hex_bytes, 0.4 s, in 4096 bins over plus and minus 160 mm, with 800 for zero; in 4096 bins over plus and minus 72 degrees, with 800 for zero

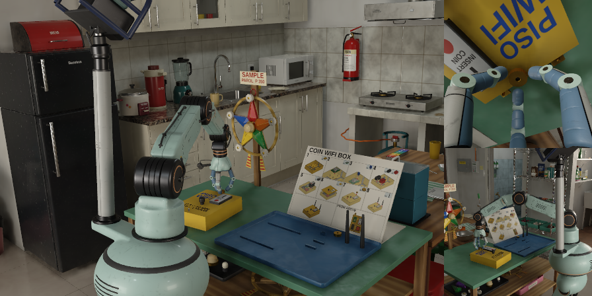R -35 718 2000, -1 100 1, 25 -1 97, 34, tips 0 -25 147, 22 13 147, -21 12 146. Base. Camera 804, -1 26 97, 100 5 0

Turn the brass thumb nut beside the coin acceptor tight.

7FA7FF80280480D2BDC23800800800800800800800800800800800800
